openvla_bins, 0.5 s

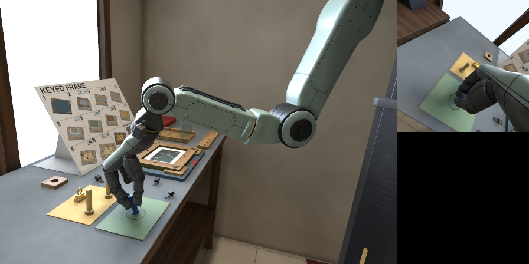R -160 164 636, 22 96 17, -94 16 31, 2, tips 20 44 149, 31 65 150, 8 67 150, -14 52 68. Base. Camera 374, 7 -96 -28

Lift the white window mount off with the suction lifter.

130 103 133 128 128 129 0 128 128 128 128 128 128 128 128 128 128 128 128 128 128 128
